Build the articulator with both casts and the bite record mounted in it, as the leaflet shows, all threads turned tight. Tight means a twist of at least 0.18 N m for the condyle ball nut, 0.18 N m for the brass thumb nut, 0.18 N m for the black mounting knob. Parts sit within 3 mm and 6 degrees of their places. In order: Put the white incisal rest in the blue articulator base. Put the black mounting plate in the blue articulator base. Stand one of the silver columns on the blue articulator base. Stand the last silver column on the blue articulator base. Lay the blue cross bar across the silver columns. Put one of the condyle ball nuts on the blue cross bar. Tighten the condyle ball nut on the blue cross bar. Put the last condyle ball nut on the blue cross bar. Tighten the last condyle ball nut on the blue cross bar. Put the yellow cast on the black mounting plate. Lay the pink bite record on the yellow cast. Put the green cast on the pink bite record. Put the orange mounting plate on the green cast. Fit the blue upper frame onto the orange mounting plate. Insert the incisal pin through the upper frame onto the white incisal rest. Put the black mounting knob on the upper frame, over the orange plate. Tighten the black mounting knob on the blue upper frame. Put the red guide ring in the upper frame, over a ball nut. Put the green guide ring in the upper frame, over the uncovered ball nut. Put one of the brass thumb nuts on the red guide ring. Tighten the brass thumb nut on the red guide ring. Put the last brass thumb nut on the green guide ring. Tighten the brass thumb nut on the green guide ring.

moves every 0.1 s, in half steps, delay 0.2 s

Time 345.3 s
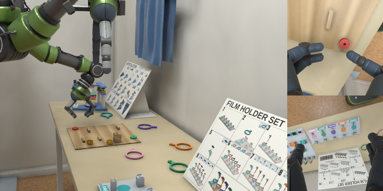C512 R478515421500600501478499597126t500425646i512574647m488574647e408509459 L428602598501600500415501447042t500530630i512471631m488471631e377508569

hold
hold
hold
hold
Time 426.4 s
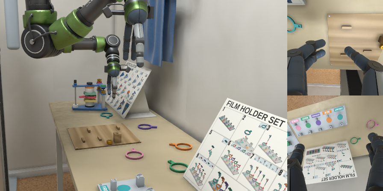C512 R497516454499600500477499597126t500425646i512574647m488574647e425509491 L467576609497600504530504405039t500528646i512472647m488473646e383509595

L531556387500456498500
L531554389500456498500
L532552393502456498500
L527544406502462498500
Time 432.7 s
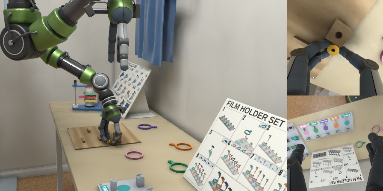C512 R489516438499600501477499597126t500425646i512574647m488574647e417509476 L470610554496600504575505434016t500515644i512482647m488483646e387508577

L498392502500476498500i500515495m500512496
L497376505500472498500t500486495
L495370515500466500500
L493374532500462500500
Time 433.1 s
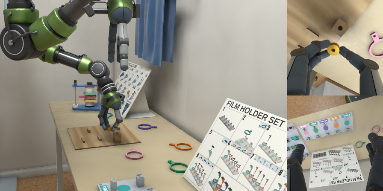C512 R489516438499600501477499597126t500425646i512574647m488574647e417509476 L470595554496600503581505442016t500516644i512482647m488483646e379509578

L487390562500458500500
L482410588500458500500t500487495i500513495m500509497
L477442611500458500500t500488495i500512495
L475468624502458500500t500488496i500512496m500508497
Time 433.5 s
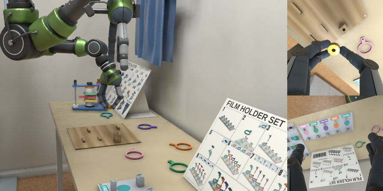C512 R489516438499600501477499597126t500425646i512574647m488574647e417509476 L469573561496600501593504463016t500516645i512483647m488483646e370509580

L473488633502460502500t500489496i500511496
L474496635502460502500
L474500635502462502500
L474500635502462500500
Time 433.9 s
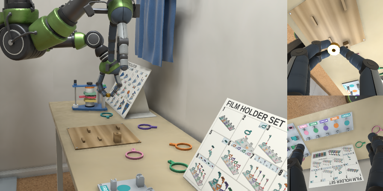C512 R489516438499600501477499597126t500425646i512574647m488574647e417509476 L465567583496600500599504487016t500517645i512483646m488483646e364508579

L474500635502462500500
L472500635502460500500
L472502635502462502500
L472502635502464502500
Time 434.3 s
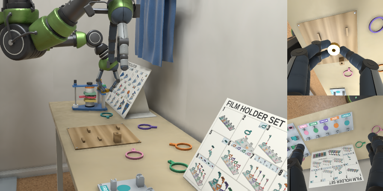C512 R489516438499600501477499597126t500425646i512574647m488574647e417509476 L460567606496600499599504511016t500517645i512483646m488483646e363508576

L474500635502466502500
L472500635502466502500
L474500636502468502500
L474500636502470502500
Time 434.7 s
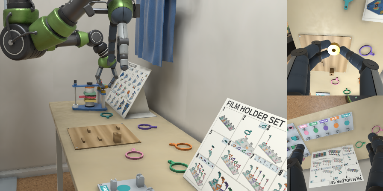C512 R489516438499600501477499597126t500425646i512574647m488574647e417509476 L456567630496600498594504533016t500517645i512483646m488483646e369509576

L474500635502472500500
L472500635500474500500
L472500635500476502500
L474500635500478502500
